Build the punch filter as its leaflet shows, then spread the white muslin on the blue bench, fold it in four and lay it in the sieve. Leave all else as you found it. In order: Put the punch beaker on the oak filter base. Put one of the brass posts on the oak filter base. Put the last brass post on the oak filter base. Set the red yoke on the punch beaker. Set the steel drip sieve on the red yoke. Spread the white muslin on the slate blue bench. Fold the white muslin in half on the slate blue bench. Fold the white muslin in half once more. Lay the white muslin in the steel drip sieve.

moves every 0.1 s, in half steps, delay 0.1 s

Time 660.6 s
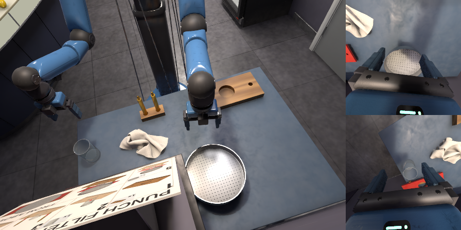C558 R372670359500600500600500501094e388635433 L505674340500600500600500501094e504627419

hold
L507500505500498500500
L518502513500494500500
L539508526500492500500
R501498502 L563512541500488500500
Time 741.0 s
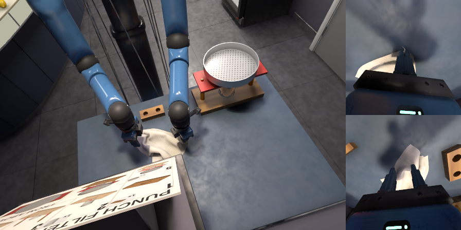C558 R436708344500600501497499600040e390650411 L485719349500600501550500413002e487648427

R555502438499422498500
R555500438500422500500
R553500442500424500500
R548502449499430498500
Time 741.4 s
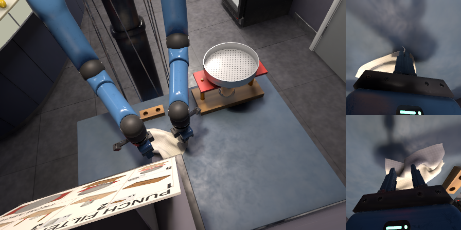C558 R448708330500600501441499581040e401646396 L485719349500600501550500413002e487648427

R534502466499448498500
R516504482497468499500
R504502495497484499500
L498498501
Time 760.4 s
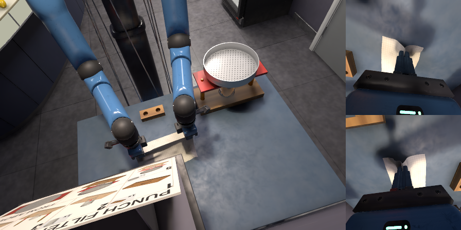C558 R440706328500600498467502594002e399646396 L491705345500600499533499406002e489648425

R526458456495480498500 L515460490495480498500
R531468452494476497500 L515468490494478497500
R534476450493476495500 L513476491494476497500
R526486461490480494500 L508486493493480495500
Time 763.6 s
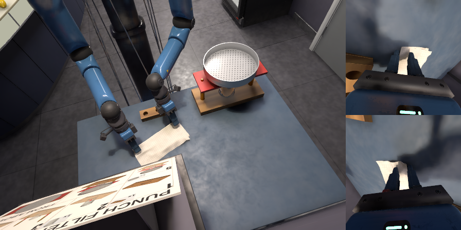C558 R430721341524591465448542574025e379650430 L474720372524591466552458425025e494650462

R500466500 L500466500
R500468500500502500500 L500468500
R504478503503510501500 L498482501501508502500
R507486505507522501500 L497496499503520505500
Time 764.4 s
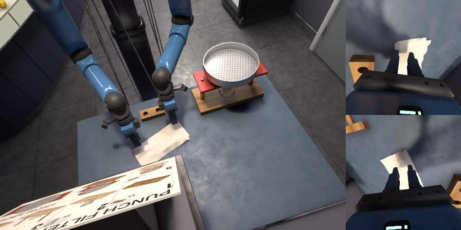C558 R435711345512594470478532592025e379650427 L474715370505594467527467409025e493649465

R542474527521574489500 L511516449516570509500
R542476527522574486500 L513516436520572507500
R541478526518574483500 L512510425521572505500
R540478524516572482500 L508500418519570501500
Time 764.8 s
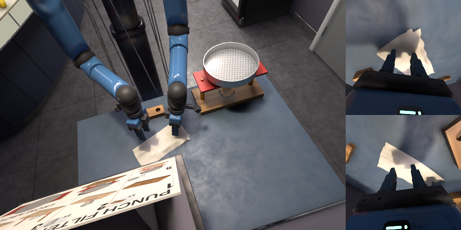C558 R444706351506598479534517592040e384651421 L476718358484597483478480405040e488651450

R536482521513570482500 L495478416520568498500
R532486517510564481500 L482458421519566497500
R522494511505548484500 L466438437516558496500
R510500506503530489500 L456430456513546495500
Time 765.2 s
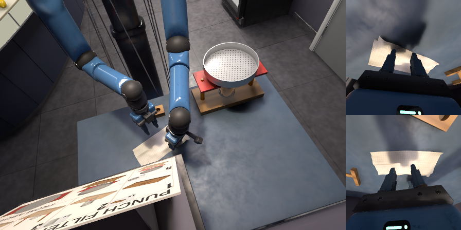C558 R451702355510598484576503565040e386651419 L474712340482598507433493426040e487646418

R502502504502514495500 L462446475511532494500
R500500500 L475468491507520496500
L488486499502510499500
hold
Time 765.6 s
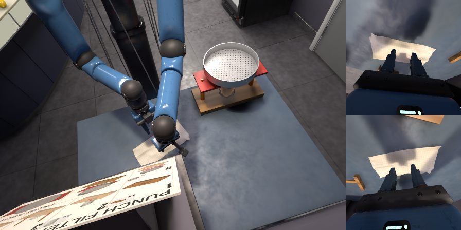C558 R452702356512598483582500558040e386651419 L467702335488598517419500442040e483639405

hold
hold
hold
hold
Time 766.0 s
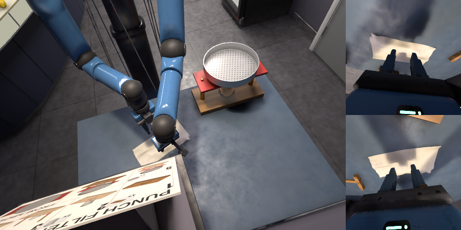C558 R452702356512598483582500558040e386651419 L467702335488598516418500442040e483639405

R498512501497502499500 L494510506503500501500
R498528501496502497500 L488526511506502503500
R497552499493502495500 L480550518508504507500
R496570497489504492500 L476570520510504506500
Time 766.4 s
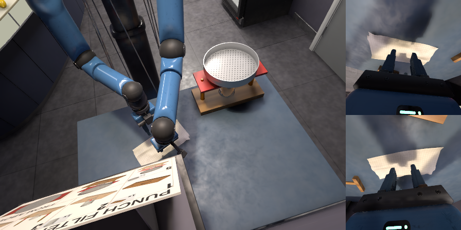C558 R452707356513597481582500557040e385651420 L465706337486597520418500443040e483639404

R495572498490504494500 L483574514507504505500
R497562499 L490564507504502503500
R500544500 L497544504
R501524502 L500524500
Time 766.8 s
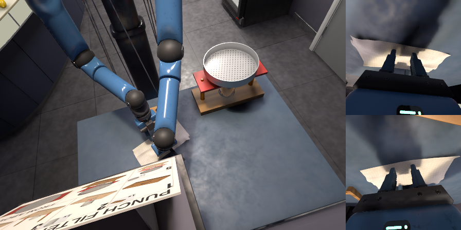C558 R451722355516596476583500555040e383651421 L462722340484595525417501445040e481636399

R501510502 L500510500
hold
R498508501500500500490 L501508502500500500490
R498508501501500502490 L501508502501500502490
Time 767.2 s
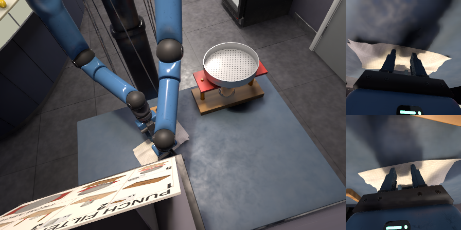C558 R452723355516595475583500555040e383651421 L462723339484596524417500445040e481634397

R498508501501500502490 L501508502501500502490
hold
R497508499501500502490 L501508502500500500500
R497508499501500502490 L499508503500500500490
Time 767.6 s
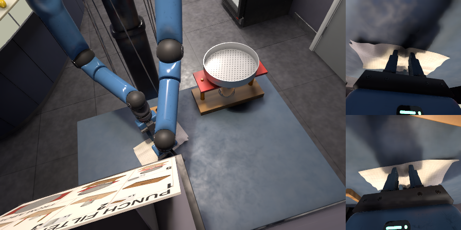C558 R452723355516595475583500555030e383651421 L462723339484596525417500445031e481634397

R497508499501500502490 L499508503500500500490
R497508499500500500490 L501508502500500500490
hold
R497508499501500502490 L499508503501500502490
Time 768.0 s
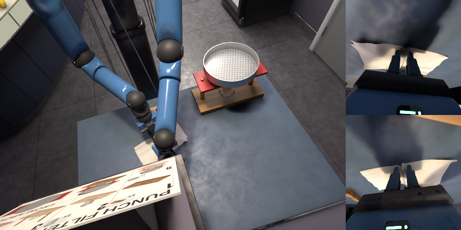C558 R452723355517595475584500555021e383651421 L462723339484596524417500445021e481635397

R498508501501500502490 L499508503503500501490
R498508501501500502494 L501508502502500499490
R497508499501500502494 L501508502500500500494
L501508502500500500494
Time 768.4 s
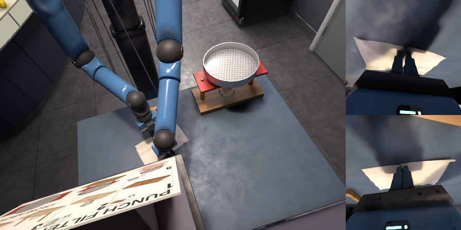C558 R452723355516595475584500555006e383651421 L462723339484596525417500445006e481634397

hold
hold
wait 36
R496496502 L502494504
R496482502503498501500 L503480505501500502500
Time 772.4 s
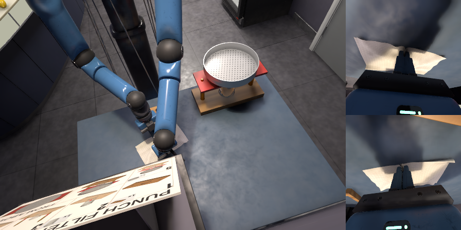C558 R452723355516595475584500555006e383651421 L462723339484596524416500445003e481634397

R500462500502498499490 L502460499
R499448498 L503446496500498500500
R498440492498492501500 L508438493500490500500
R498438483499480503500 L512438489498480501500
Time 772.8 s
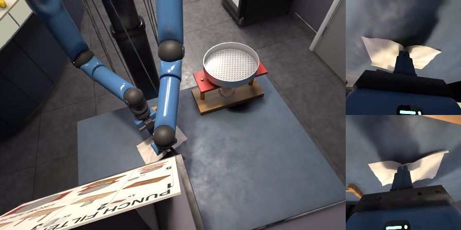C558 R451715355517596476583499556002e382651422 L462715339483595525417500444003e482637401

R499442473499468503500 L516442484499470503500
R499448464497460504500 L519446481499460503500
R500454454497452504500 L523452479497452504500
R500462450497446504500 L524462478496446502500
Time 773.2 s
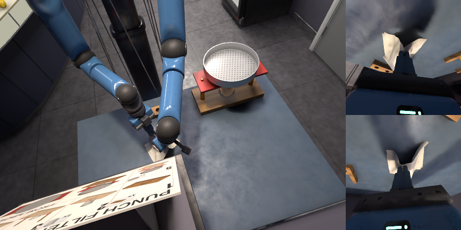C558 R451702349520596478569502573002e384651420 L465702336477595519431498428003e485639404

R502472444495442503500 L524472478496440502500
R504478441495440503500 L523478479496438502500
R508482439495440503500 L523482479494438501500
R510486442492442502500 L521486480494442501500
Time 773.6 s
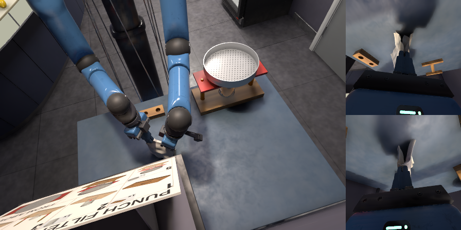C558 R452695337526595486532505595002e391650410 L470695332470595504468495405003e488642409

R508494459491452500500 L515494490492454502500
R506502481489466501500 L509502504491468500500
R499516512488480502500 L503516526490480499500
R495528537487490500500 L497528545487488498500
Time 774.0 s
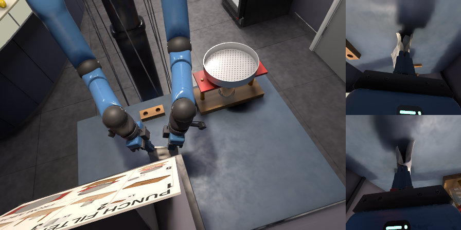C558 R454694328530595490496511599002e395648402 L473694329470595488504489401003e489645416

R492534552486496499500 L496534555485496497500
R492532557484498500500 L495534557485500497500
R492532557484500500500 L496532559485500497500
R494534556483500498500 L496532556483500498500
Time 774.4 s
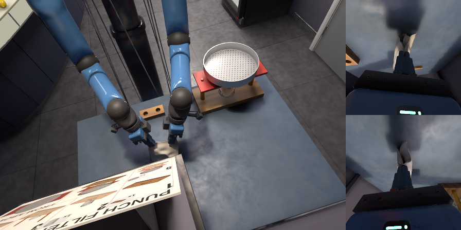C558 R453700337531593482491522597002e389650413 L472700340472593477509478403003e488649433

R493538554484500500500 L497538554483502498500
R494542551484502500500 L496542552486502499500
R493544549486502499500 L497546549487500498500
R493546549487500498500 L496546548487500498500
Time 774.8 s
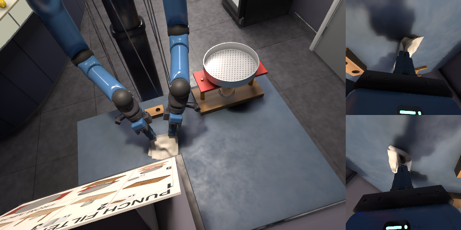C558 R452707347532591473491532594002e380651425 L471707350473590467509468406003e488651451

R493546549488500499500 L497546549489502497500
R493542549491500500500 L497542549492502498500
R495530541495500498500 L497532540495502498500
R496518530497500499500 L498520530
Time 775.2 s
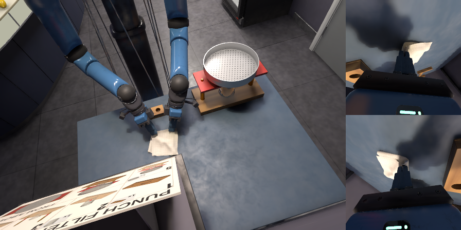C558 R451718359533587464491541591002e372650431 L470717361474587459509460409003e488650464

R495510516 L501510518
R497504506 L500504504499500498500
hold
L501502502
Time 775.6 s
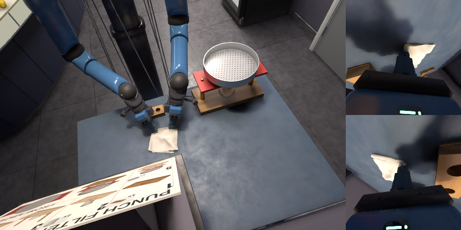C558 R451720363533587463491542590002e370649431 L470720365474587457509458410003e489649467

hold
R496500502500502500523 L501502502500502500522
hold
L501500502
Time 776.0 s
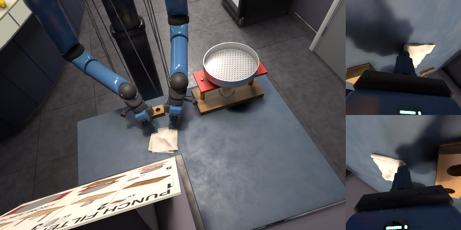C558 R451720363533587463492542591002e370649432 L470720365474587457509458410003e489649467

hold
hold
hold
R501498502
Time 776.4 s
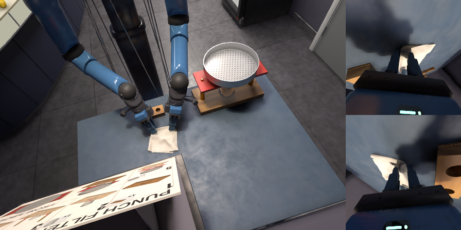C558 R450720363533587463492542591025e370649432 L470720365474587457508458410025e489649467

R501486502 L500486500
R502472499 L500472500
R500466500 L498466501
R500468500501500502500 L498468501502500499500
